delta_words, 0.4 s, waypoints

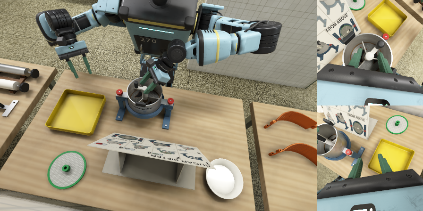R -290 547 481, 29 79 -54, -88 0 -47, 46. L -26 578 445, -57 79 -22, -35 0 93, 46. Base. Camera 803, 5 85 52, 100 -6 0

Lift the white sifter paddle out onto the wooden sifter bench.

R right 0 L down 29 tipaway 0 B500500500
